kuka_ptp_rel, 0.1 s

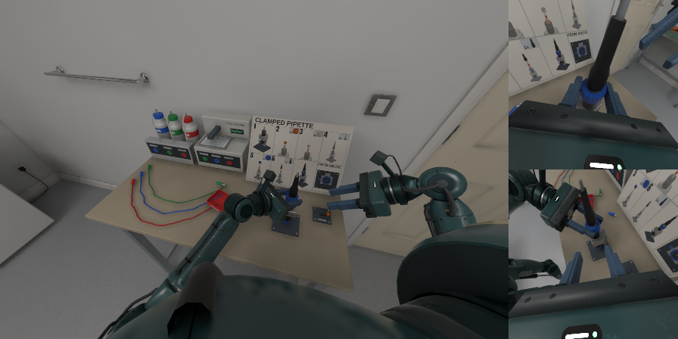R joints -16 31 37 131 -97 93 -41, 340 -307 218, 48 59 -65, 78 -63 0, 42. L joints 23 -6 -49 90 41 -47 151, 415 -230 158, 25 -88 -39, -96 -27 -1, 40. Torso joints 484. Base. Camera 111 -21 598, 71 -18 -68, -25 -97 0

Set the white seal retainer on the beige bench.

R: PTP_REL {A1 -0.02, A2 -0.01, A3 0.02, A4 0.08, A5 0.00, A6 0.01, A7 0.04}
L: PTP_REL {A1 -0.03, A2 0.03, A3 0.00, A4 0.09, A5 -0.01, A6 -0.02, A7 0.02}
L: GRIP(1.2)
